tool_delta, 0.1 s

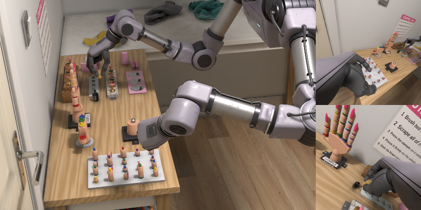R -263 830 1831, -5 100 -3, -99 -5 -12, 7, tips 15 36 124, 21 57 125, 5 58 125, -12 43 56, -28 40 51. L -35 767 1259, 20 69 70, 98 -16 -13, 23, tips 15 -20 125, 23 -73 125, 5 -43 74, -11 -40 66, -27 -38 59. Base. Camera 949, -2 47 88, 100 5 0

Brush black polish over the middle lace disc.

R482448512500510501493t502523491i499489496m500489495r500500500l500500500 L500500501500500500501t499500499i500500500m500500500r500500500l500500500 B500500500
